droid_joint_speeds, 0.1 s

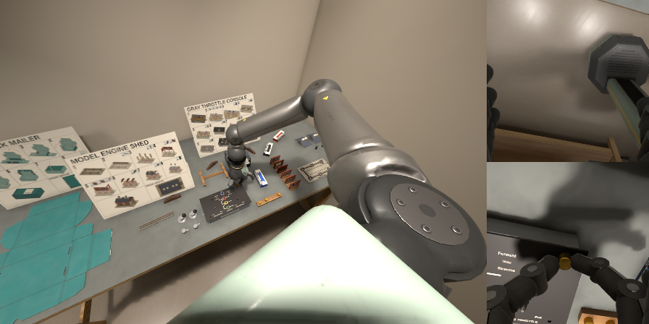R joints 91 43 -123 98 -58 -4 -134, 505 -281 58, 1 -2 -100, 13 -99 2, 9, tips 0 -17 144, 23 86 142, 0 10 146, -23 79 144. L joints 13 146 -26 128 -48 38 -147, 318 483 384, 0 0 -100, 0 -100 0, 126, tips 0 76 145, 23 -74 147, 0 -74 147, -23 -74 147. Torso joints 865. Base. Head -34 49. Camera 120 -44 739, 54 -37 -75, -57 -82 0

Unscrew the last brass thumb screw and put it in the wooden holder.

[-0.04, 0.03, 0.07, -0.06, -0.03, 0.08, 0.22, 0.94, 0.000, -0.021, 0.000, 0.000, 0.000, 0.000, 0.000, 0.040, 0.010, 0.000, 0.013, -0.004, -0.01, 0.00, 0.01, 0.00, 0.00, 0.00, 0.01, 0.00, 0.000, 0.000, 0.000, 0.000, 0.000, 0.000, 0.000, 0.000, 0.000, 0.000, 0.000, 0.000, 0.000, 0.000, 0.000, 0.00, 0.00, 0.00]
